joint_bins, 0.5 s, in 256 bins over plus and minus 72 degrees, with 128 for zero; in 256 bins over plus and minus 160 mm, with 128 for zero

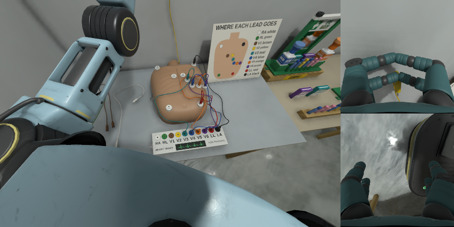R joints -43 7 0 59 -164 19 75, -51 -290 428, -5 0 -100, -5 100 0, 112, tips 19 -66 131, 19 66 131, -19 66 131, -19 -66 131. L joints 92 1 4 58 0 -69 86, 737 259 1421, 99 0 -15, 0 -100 -1, 0, tips 19 2 108, 19 -7 111, -19 -4 106, -19 9 105. Torso joints 676. Base. Head 20 62. Camera 112 21 1357, 44 16 -88, 33 -94 0

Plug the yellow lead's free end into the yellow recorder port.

128 128 128 128 128 128 128 255 128 128 128 128 128 128 128 128 128 128 128 128 137 135 133 125 134 121 121 0 128 128 128 128 128 128 128 128 128 128 128 128 128 128 128 128 128 128
